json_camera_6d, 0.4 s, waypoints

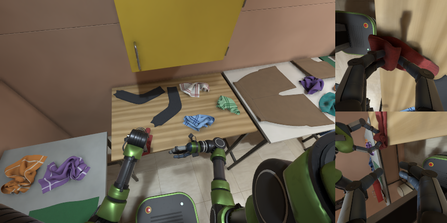R 34 230 792, -88 34 33, 47 47 75, 34, tips 0 -26 145, 12 25 147, -12 25 146. L -140 202 846, 0 61 79, -16 -78 61, 25, tips 0 21 145, 12 -21 147, -12 -20 147. Base. Head -9 54. Camera 1622, 0 -58 -81
{"right": {"position": [0.034, 0.230, 0.792], "rotation": [-0.101, -0.811, 0.576, 0.467, 0.472, 0.748], "gripper": 0.034, "thumb": [0.000, -0.026, 0.145], "index": [0.012, 0.025, 0.147], "middle": [-0.012, 0.025, 0.146]}, "left": {"position": [-0.140, 0.202, 0.846], "rotation": [-0.987, 0.125, -0.097, -0.158, -0.780, 0.606], "gripper": 0.025, "thumb": [0.000, 0.021, 0.145], "index": [0.012, -0.021, 0.147], "middle": [-0.012, -0.020, 0.147]}, "base": [0.000, 0.000, 0.000], "head": [-0.152, 0.951]}

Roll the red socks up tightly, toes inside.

{"right": {"position": [0.034, 0.230, 0.792], "rotation": [-0.101, -0.811, 0.576, 0.467, 0.472, 0.747], "gripper": 0.034, "thumb": [0.000, -0.026, 0.145], "index": [0.012, 0.025, 0.147], "middle": [-0.012, 0.026, 0.146]}, "left": {"position": [-0.139, 0.200, 0.839], "rotation": [-0.989, 0.122, -0.087, -0.139, -0.963, 0.229], "gripper": 0.026, "thumb": [0.000, 0.022, 0.145], "index": [0.012, -0.021, 0.147], "middle": [-0.012, -0.021, 0.147]}, "base": [0.000, 0.000, 0.000], "head": [-0.152, 0.949]}
